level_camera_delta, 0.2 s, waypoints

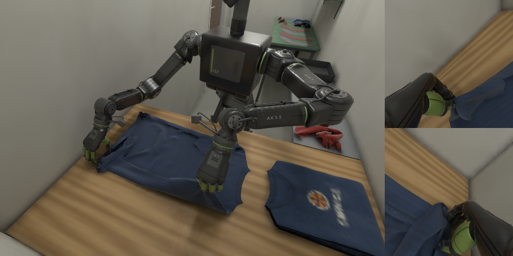R -383 655 508, 0 100 1, -49 1 -87, 44, tips 15 18 124, 21 76 125, 4 77 125, -13 77 122, -27 79 109. L 50 527 302, 0 100 0, 49 0 87, 0, tips 16 -40 125, 22 -53 127, 6 -49 126, -12 -47 121, -28 -49 109. Base. Camera 675, 1 69 73, 100 -2 0

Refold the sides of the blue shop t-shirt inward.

R500502500500500500501t500500500i500500500m500500500r500500500l500500500 L500500500t505463480i497524489m499512493r500500500l500499500 B500500500
